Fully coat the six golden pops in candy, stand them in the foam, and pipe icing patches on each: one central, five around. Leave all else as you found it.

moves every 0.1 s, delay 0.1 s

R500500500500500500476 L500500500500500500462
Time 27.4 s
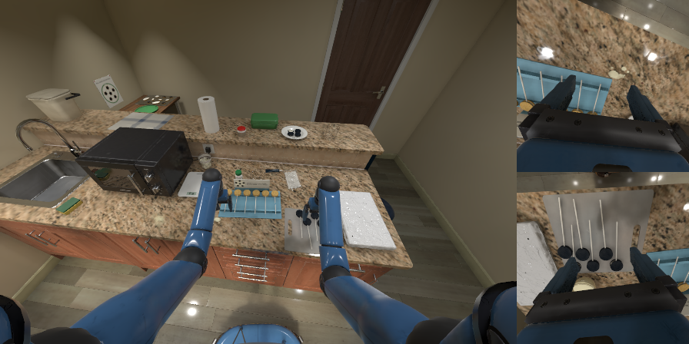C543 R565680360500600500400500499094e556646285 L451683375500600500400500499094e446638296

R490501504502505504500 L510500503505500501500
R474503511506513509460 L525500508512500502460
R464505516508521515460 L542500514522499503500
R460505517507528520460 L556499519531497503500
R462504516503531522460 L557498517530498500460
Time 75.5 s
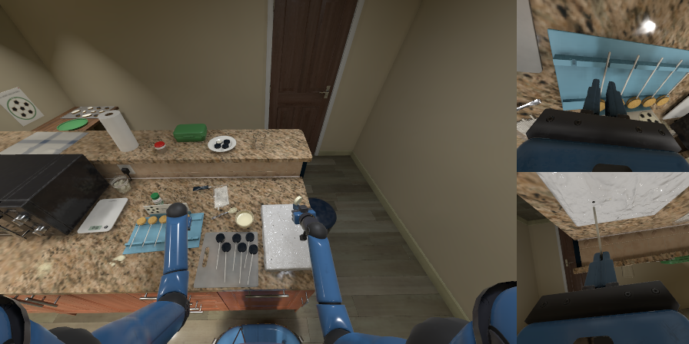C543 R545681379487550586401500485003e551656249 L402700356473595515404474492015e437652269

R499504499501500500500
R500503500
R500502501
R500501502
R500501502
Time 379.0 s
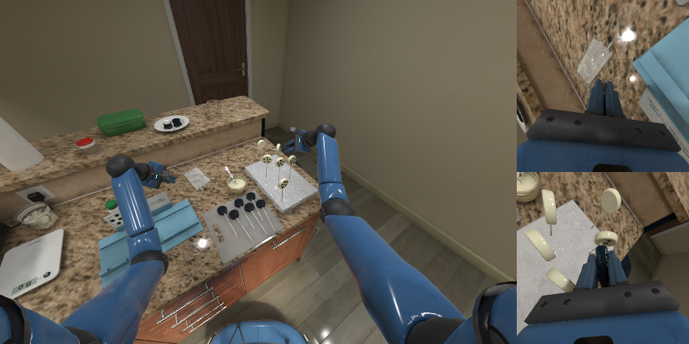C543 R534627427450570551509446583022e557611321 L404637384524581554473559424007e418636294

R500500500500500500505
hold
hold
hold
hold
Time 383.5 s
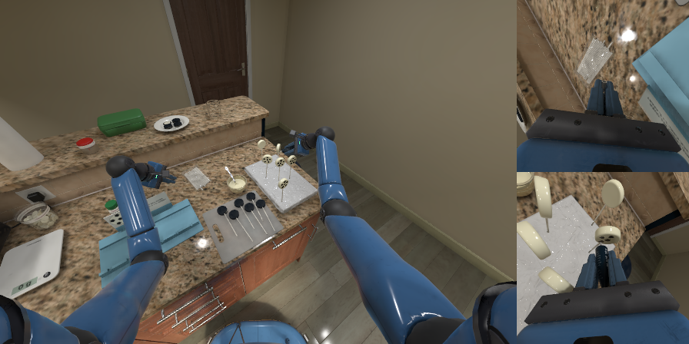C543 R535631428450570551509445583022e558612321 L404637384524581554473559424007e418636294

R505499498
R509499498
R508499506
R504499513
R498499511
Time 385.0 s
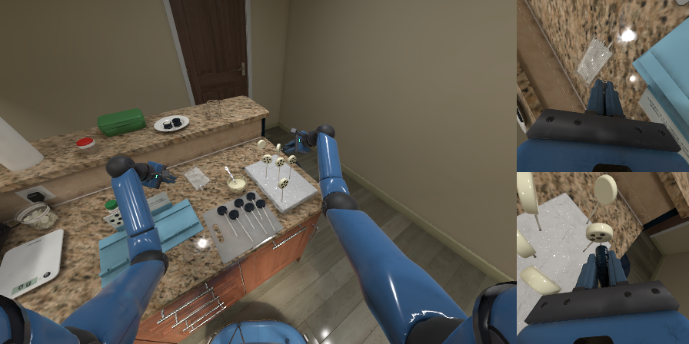C543 R536631432450570551509445583022e558606324 L404637384524581554473559424007e418636293

hold
hold
hold
hold
hold
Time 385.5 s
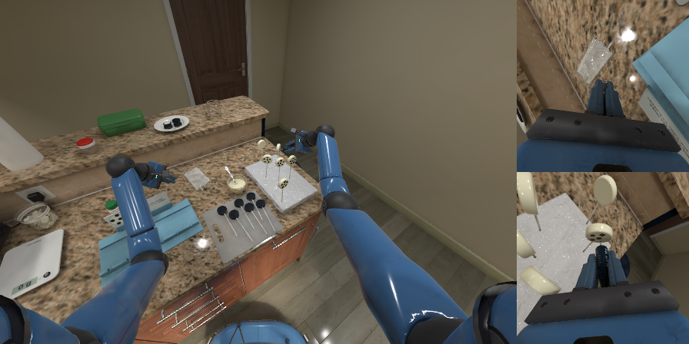C543 R536631432450570551509445583022e558606324 L404637384524581554473559424007e418636293

hold
R500500499500500500508
hold
hold
hold
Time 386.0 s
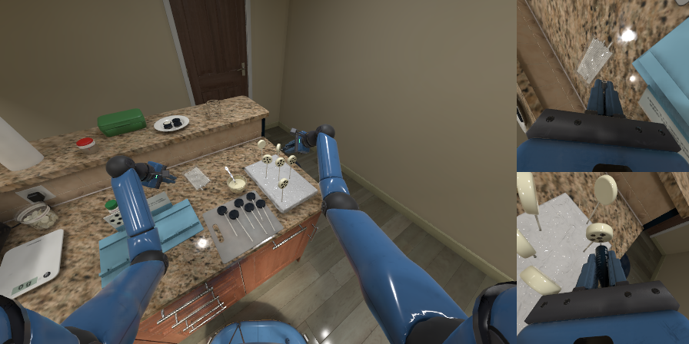C543 R536631432450570551509445583022e558606324 L404637384524581554473559424007e418636294

hold
hold
R505499498
R509497498
R506492501
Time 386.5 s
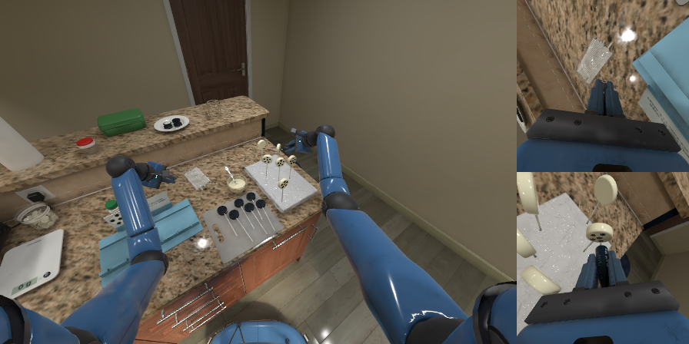C543 R538631431450570551509445583022e559607323 L404637384524581554473559424007e418636293

R500486504
R495490504
R493496503
hold
hold
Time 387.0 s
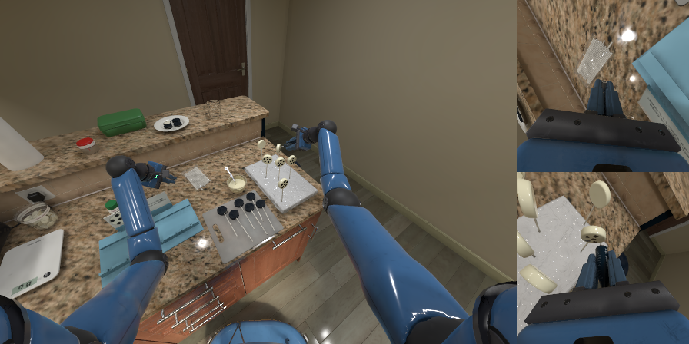C543 R537627433450570551509445583022e559603325 L404637384524581554473559424007e418636294

hold
hold
hold
hold
hold
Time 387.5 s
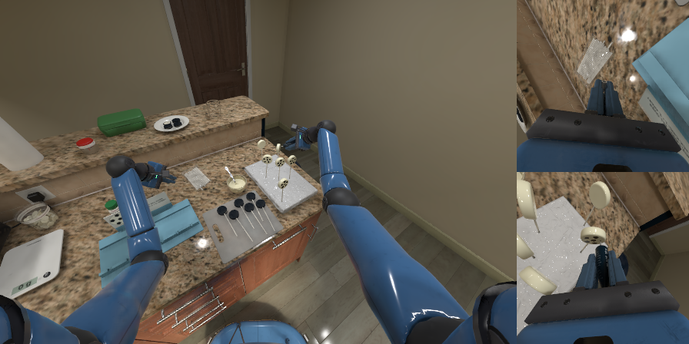C543 R536627433450570551509445583022e559603325 L404637384524581554473559424007e418636294

R499499500500500500504
hold
hold
hold
hold
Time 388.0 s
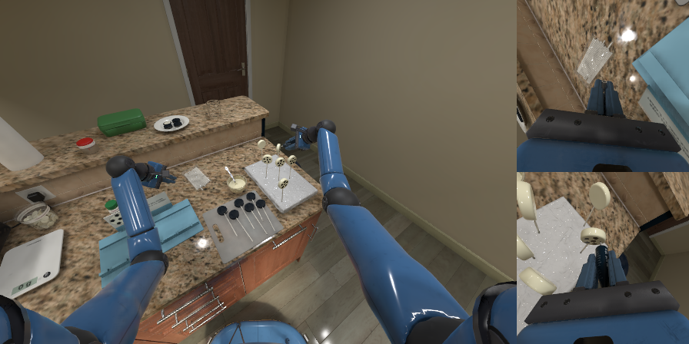C543 R536627433450570551509445583022e558603325 L404637384524581554473559424007e418636294

hold
hold
R500500499500500500508
hold
hold
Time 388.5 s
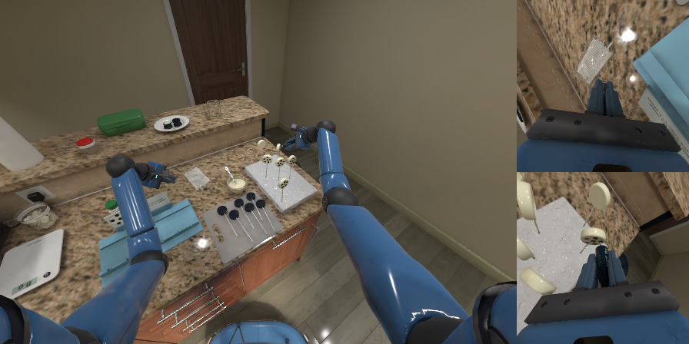C543 R536627433450570551509445583022e559603325 L404637384524581554473559424007e418636293

hold
hold
hold
hold
R506488495496504501500
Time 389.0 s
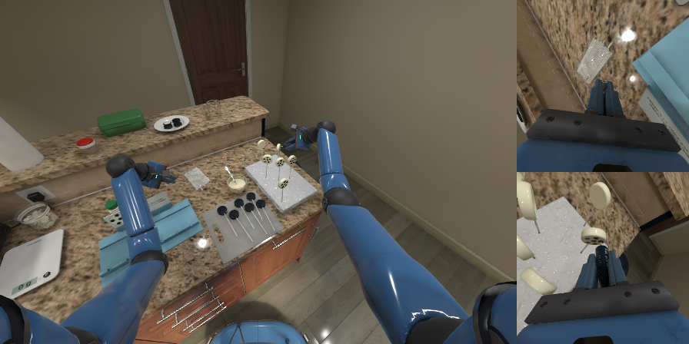C543 R536627433450570551509445583022e559603325 L404637384524581554473559424007e418636294

R508478491492509503500
R493477488485516504500
R474483487479522506500
R465488489478527506500
R465494491480529505500
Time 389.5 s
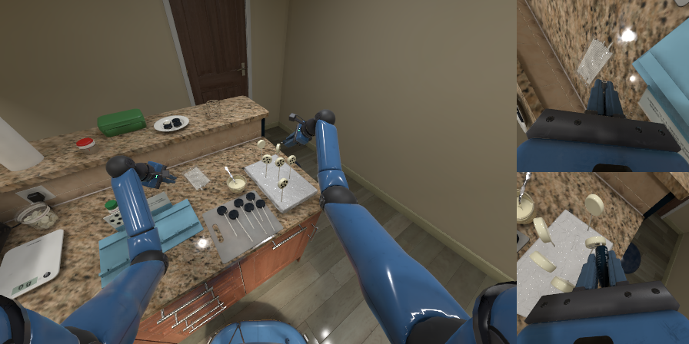C543 R533619428456577546532465588022e554601327 L404637384524581554473559424007e418636294

R466499494482531505500
R468503497485532505500
R470511501489533504500
R474518506494531504500
R482521509498523504500
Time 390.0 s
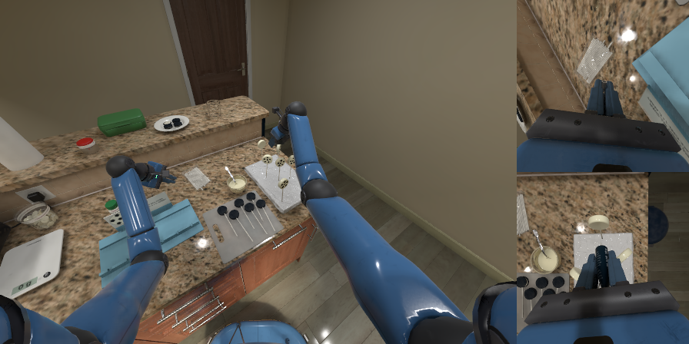C543 R513621427476588542583497555022e537596327 L404637384524581554473559424007e418636294

R491520509501514503500
R497511505
hold
R501499500
hold
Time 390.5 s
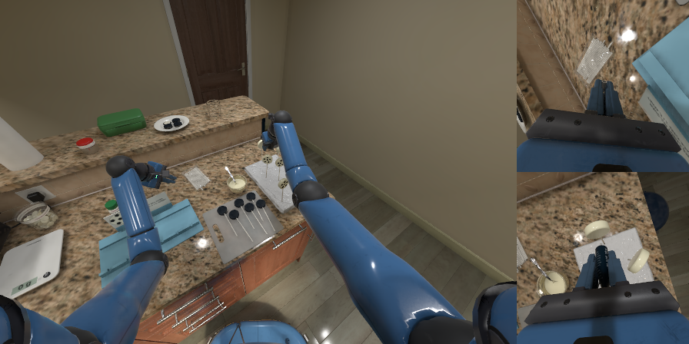C543 R509627430480587546592500540022e535597327 L404637384524581554473559424007e418636293

hold
R498499503500501500500
R497499505
R496499506
R496500506
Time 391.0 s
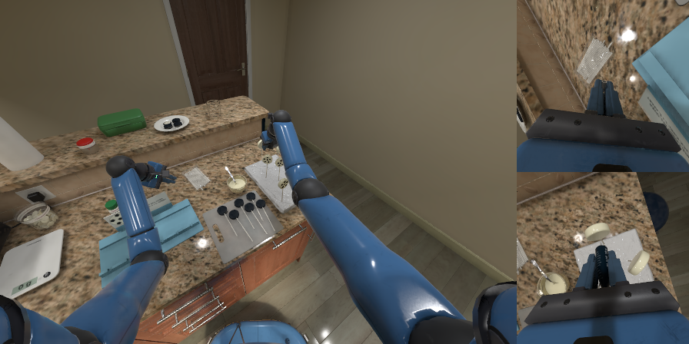C543 R509627431481587546592500539022e535593328 L404637384524581554473559424007e418636293

R497499504
hold
hold
hold
R500499499500500500505
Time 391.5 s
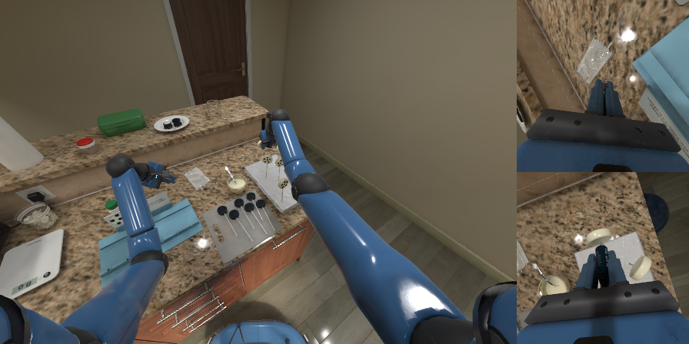C543 R508627433481587546592500539022e534591329 L404637384524581554473559424007e418636294

hold
hold
R500500500
hold
hold
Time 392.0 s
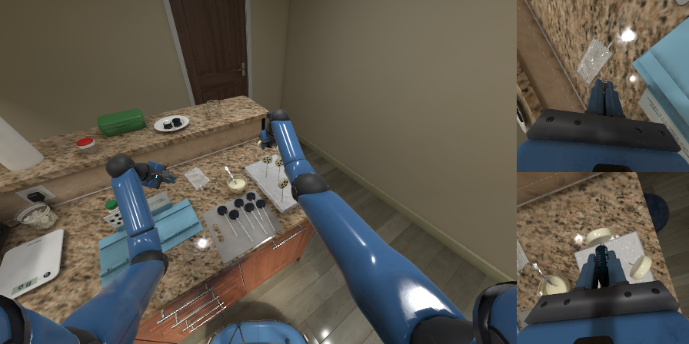C543 R508627433481587546592500539022e534591329 L404637384524581554473559424007e418636294

hold
R500499500500500500508
hold
hold
hold
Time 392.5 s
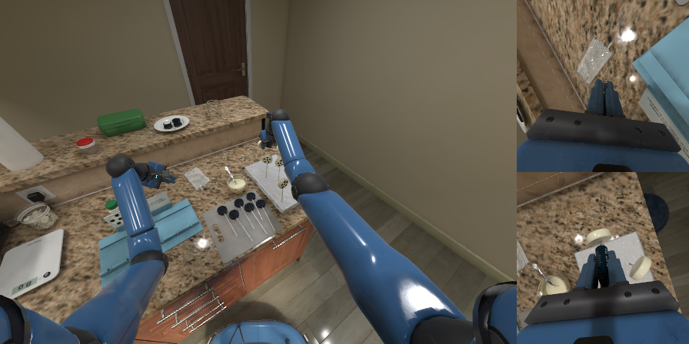C543 R508627433481587546592500539022e534591329 L404637384524581554473559424007e418636294

hold
hold
hold
R503499495
R505498492
